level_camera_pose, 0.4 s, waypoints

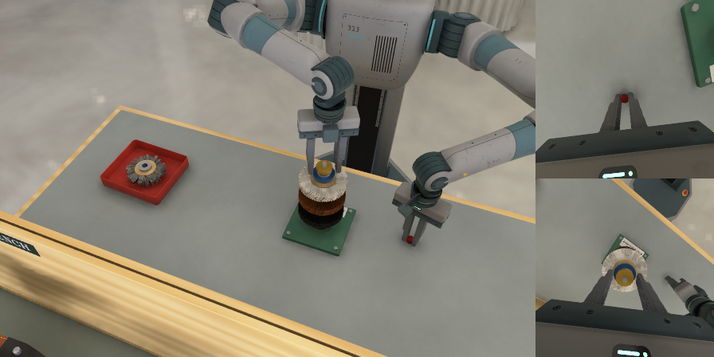R 109 850 805, 0 100 0, 100 0 6, 54. L 343 1069 749, 0 100 1, -79 0 62, 17. Base. Camera 1082, -2 74 67, 100 3 0
R527712451500600500600500506054 L586767437500600501421500562017 B500500500

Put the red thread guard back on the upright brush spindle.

R527712451500600500553500585054 L586747437500600500422500562000
